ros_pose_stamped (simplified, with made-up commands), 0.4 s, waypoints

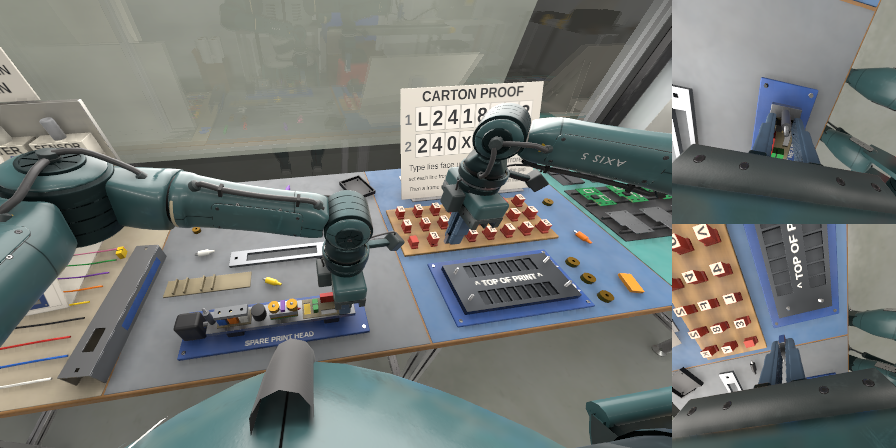R 419 -285 931, 0 -1 -100, -100 0 0, 7. L 354 -60 856, 0 0 -100, -100 0 0, 23. Base. Head -8 45. Camera 110 -11 1305, 70 -10 -71, -14 -99 0
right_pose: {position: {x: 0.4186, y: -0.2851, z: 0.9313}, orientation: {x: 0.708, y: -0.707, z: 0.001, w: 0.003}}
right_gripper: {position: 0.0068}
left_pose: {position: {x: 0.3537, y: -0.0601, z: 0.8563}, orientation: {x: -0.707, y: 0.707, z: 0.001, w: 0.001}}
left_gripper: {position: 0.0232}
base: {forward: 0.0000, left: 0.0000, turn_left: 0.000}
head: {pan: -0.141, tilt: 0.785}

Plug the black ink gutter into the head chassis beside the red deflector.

right_gripper: {position: 0.0000}
left_pose: {position: {x: 0.3537, y: -0.0600, z: 0.8624}, orientation: {x: -0.707, y: 0.707, z: 0.001, w: 0.000}}
left_gripper: {position: 0.0338}
base: {forward: 0.0000, left: -0.0001, turn_left: 0.000}
